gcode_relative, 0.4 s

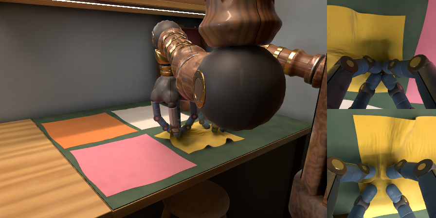R 443 -92 17, -1 10 -100, 63 77 7, 31, tips 0 -27 176, 24 0 175, 0 24 175, -25 0 175. L 421 72 37, 4 -19 -98, -82 56 -14, 8, tips 0 15 176, 13 1 176, 0 -13 176, -13 -1 176. Base. Camera -223 471 324, 85 -46 -28, -47 -88 3

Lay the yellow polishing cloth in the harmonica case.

T1 G91 G1 X1.1 Y-0.6 Z0.0 A0.0 B0.0 C0.0 S26.4
T1 M100 (thumb) 0.0 1.1 -0.1
T1 M100 (index) -1.5 0.0 0.2
T1 M100 (middle) 0.0 -2.1 0.0
T1 M100 (ring) 2.4 0.0 0.1
T2 G91 G1 X0.0 Y0.0 Z0.0 A0.0 B0.0 C0.0 S0.0
